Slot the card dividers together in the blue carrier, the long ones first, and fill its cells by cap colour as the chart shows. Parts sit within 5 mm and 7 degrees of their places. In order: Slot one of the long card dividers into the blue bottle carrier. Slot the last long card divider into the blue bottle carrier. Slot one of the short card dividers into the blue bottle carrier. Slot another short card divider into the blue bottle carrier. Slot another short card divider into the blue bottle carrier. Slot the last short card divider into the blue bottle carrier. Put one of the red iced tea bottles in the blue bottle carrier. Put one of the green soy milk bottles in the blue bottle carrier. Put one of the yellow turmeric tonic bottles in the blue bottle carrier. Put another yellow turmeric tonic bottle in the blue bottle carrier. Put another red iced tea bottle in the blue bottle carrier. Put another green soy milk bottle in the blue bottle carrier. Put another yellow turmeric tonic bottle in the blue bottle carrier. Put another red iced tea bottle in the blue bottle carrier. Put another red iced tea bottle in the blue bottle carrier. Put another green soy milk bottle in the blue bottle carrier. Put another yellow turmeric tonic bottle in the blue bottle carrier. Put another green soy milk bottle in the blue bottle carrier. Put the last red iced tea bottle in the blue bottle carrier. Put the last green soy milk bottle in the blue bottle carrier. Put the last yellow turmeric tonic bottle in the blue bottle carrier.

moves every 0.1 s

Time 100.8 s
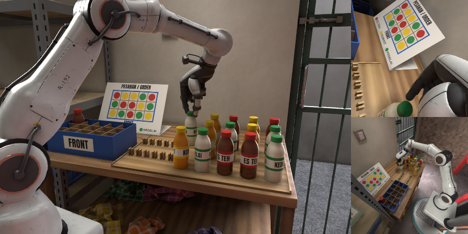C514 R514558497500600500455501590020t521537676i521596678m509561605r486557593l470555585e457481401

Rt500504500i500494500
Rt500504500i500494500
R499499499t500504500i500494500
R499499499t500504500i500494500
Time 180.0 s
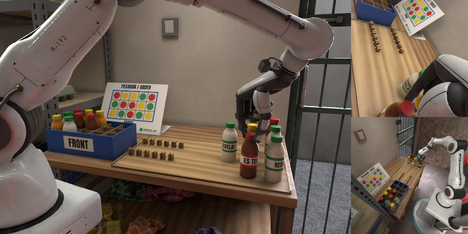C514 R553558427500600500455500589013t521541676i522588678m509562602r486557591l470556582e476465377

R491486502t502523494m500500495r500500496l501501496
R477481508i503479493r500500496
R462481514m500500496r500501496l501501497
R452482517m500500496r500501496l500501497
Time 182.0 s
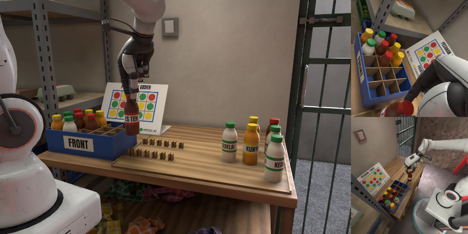C514 R461534461501600498455502589013t521542677i522588678m510563589r486561579l469559573e413442359

R451490518
R452490518
R452490517
R452490517t504522493
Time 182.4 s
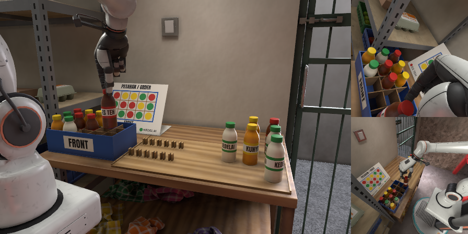C514 R437530470501600498455502589013t521542677i522588678m510563589r486561579l469559573e412443352

R452489518
R453490518
R456493516
R467497512
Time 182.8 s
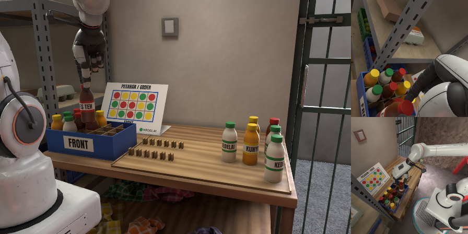C514 R417527477501600498455502589013t522542676i522588678m510563589r486561579l469559573e415443351

R479499508
R491499504
hold
R501499500
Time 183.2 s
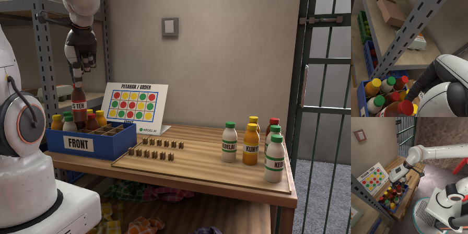C514 R411527480501600499455501589013t522542676i522588678m510563589r486561579l469559573e416443352

hold
hold
hold
R502499499
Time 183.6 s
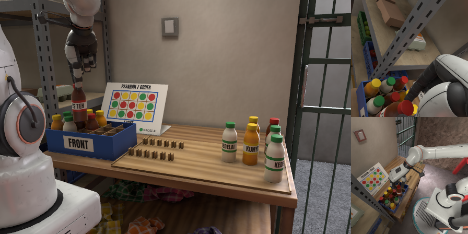C514 R411527480500600499455501589013t522542676i522588678m510563589r486561579l469559573e416443352

R503499499
hold
hold
hold
R500506500
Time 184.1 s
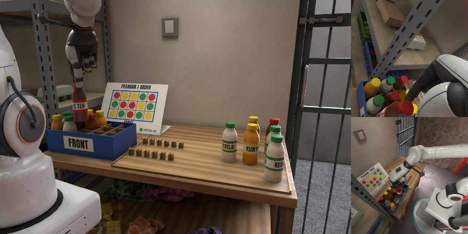C514 R411527480500600499455501589013t522542676i522588678m510563589r486561579l469559573e416443352

R500513501
R501521501
R501524500
R500527499
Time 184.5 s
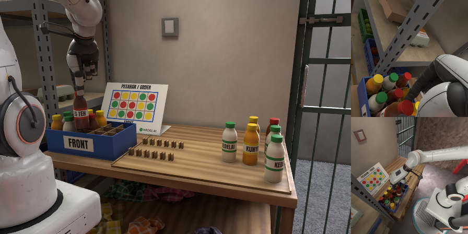C514 R411536481500600499455501589013t522542676i522588678m510563589r486561579l469559573e416442355

R500528499
R500531499t502522494
R501531499
R501530499
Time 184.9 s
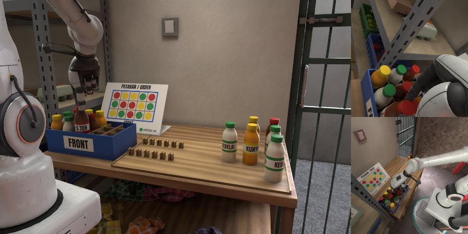C514 R411548480500600499455501589013t522542676i522588678m510563589r486561579l469559573e417442361

R501526499
R500518499
R500510499
R500503499
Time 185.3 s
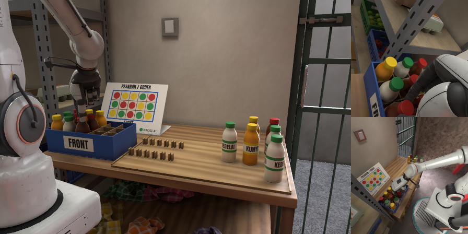C514 R411559481500600499455501589013t522542676i522588678m510563589r486561579l469559573e418442365

hold
hold
R501500499t501511497i501489497
R501499499t500499500i500499500
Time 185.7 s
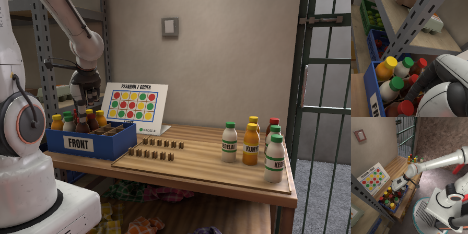C514 R411559480500600500455501589013t522541676i522589678m510563589r486561579l469559573e418442365

Ri500501500
R500497499t500499500i500502500
R501490499t500499500i500502500
R505483499t500498500i500502500
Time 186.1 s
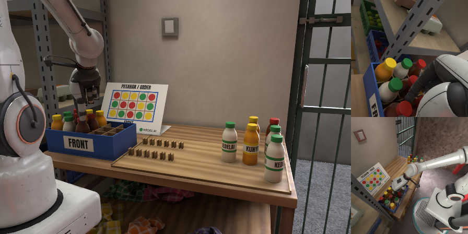C514 R411557480500600500455501589017t522539677i522592678m510563589r486561579l469559573e418442364

R522483496t500492500i500509500m500499506r500498505l501498503
R541488493t500492500i500510500m500499508l501497505
R552493491i499508500m499500508r500497509l501497508
R554498490m499500509r500499506
